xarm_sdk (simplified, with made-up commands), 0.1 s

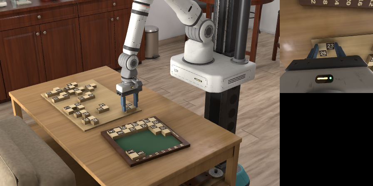R 502 11 30, 0 0 -100, 100 -2 0, 54. Base. Camera 1389 1277 835, -54 -72 -43, -80 60 -2
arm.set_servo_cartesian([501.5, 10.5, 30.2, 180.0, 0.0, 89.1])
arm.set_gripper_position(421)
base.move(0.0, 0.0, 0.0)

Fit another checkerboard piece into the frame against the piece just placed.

arm.set_servo_cartesian([501.2, 10.4, 40.8, 179.9, 0.0, 89.1])
arm.set_gripper_position(345)
base.move(0.2, 0.0, 0.0)
